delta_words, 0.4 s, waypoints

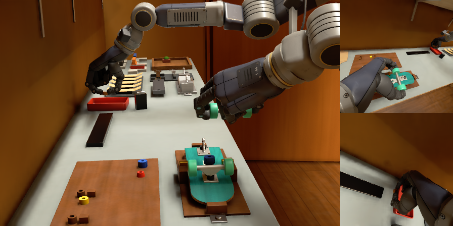R -183 284 1282, 0 100 0, -99 0 16, 3, tips 18 33 107, 19 58 108, 6 44 66, -10 42 59, -21 41 53. L 99 210 813, -3 71 71, 100 0 4, 68, tips 15 -6 125, 24 -89 125, 6 -90 125, -10 -43 56, -22 -42 51. Base. Camera 331, -1 26 97, 100 3 0

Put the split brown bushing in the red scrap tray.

R right 0 close 3t500503499i501496498m500500500r500500499l500500500 L right 0 close 15t501487500i500506500m499505500r500500500l500500500 B501492500
